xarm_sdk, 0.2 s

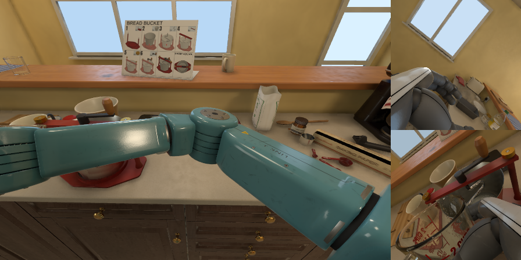R 539 190 224, 47 81 -35, 68 -59 -43, 94, tips 13 -8 124, 20 103 125, 3 99 126. L 509 444 379, 99 0 -15, 0 -100 1, 50, tips 15 -14 124, 24 -79 125, 6 -79 125. Base. Head -27 35. Camera 158 -39 454, 73 -37 -57, -45 -89 0
right.set_servo_cartesian([539.2, 190.0, 224.4, -128.8, -56.2, 3.5])
right.set_gripper_position(829)
right.move_thumb(13.2, -7.8, 124.0)
right.move_index(20.5, 102.9, 124.7)
right.move_middle(3.4, 98.8, 126.4)
left.set_servo_cartesian([508.8, 443.9, 379.3, 177.0, -81.6, 2.8])
left.set_gripper_position(439)
left.move_thumb(15.3, -14.5, 124.3)
left.move_index(23.6, -79.1, 125.1)
left.move_middle(6.4, -79.2, 125.1)
base.move(0.0, 0.0, 0.0)
head.move(-26.8, 34.5)

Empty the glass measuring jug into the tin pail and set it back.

right.set_servo_cartesian([517.9, 157.6, 239.9, -137.0, -61.6, 14.2])
right.set_gripper_position(699)
right.move_thumb(17.0, 33.3, 126.0)
right.move_index(20.1, 78.3, 128.5)
right.move_middle(4.5, 80.8, 125.6)
left.set_servo_cartesian([508.2, 443.2, 379.8, 177.2, -81.6, 2.6])
left.set_gripper_position(442)
left.move_thumb(15.4, -14.7, 124.3)
left.move_index(23.6, -79.3, 125.1)
left.move_middle(6.3, -79.2, 125.1)
base.move(0.1, 0.2, 0.0)
head.move(-26.7, 34.6)
